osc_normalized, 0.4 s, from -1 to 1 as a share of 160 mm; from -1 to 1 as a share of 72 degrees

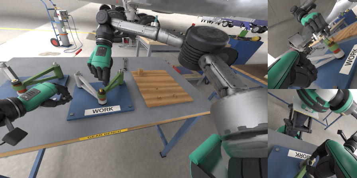R 507 -145 116, 0 0 -100, -82 57 0, 6, tips 16 32 124, 15 61 126, 6 45 63, -10 43 56, -22 42 51. L 532 10 55, 36 -47 -80, -48 65 -59, 0, tips 15 -41 123, 21 -51 125, 4 -50 125, -12 -51 122, -27 -53 110. Base. Head -31 30. Camera 169 -47 372, 62 -45 -64, -51 -86 11

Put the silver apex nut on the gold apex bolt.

[-0.025, 0.127, -0.042, 0.006, 0.001, 0.077, 1.00, 0.000, 0.000, 0.000, 0.000, 0.000, 0.000, 0.000, 0.000, 0.000, 0.000, 0.000, 0.000, 0.000, 0.000, 0.000, 0.000, 0.000, 0.000, 0.000, 0.000, 0.000, 1.00, 0.000, 0.000, 0.000, 0.000, 0.000, 0.000, 0.000, 0.000, 0.000, 0.000, 0.000, 0.000, 0.000, 0.000, 0.000, 0.000, 0.000, 0.000, 0.000, 0.000]
